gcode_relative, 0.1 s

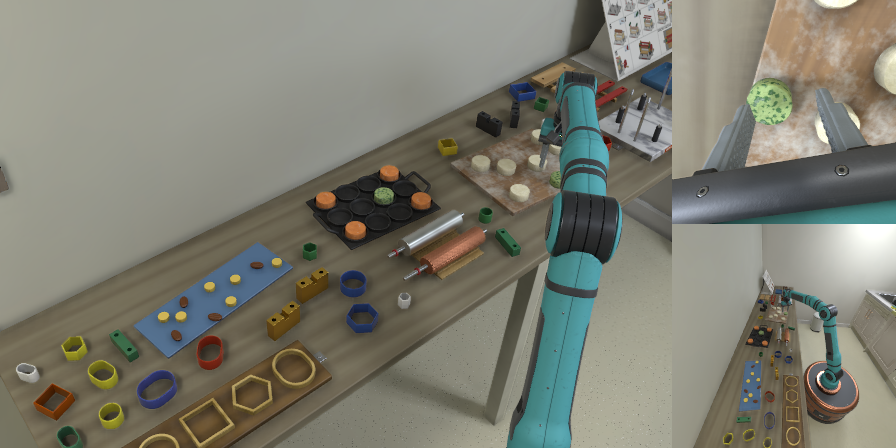R 271 -807 75, 0 1 -100, 100 7 0, 57. Camera 79 742 1181, 35 -65 -67, -88 -48 0

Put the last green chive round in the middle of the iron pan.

G91 G1 X-1.1 Y0.1 Z-0.8
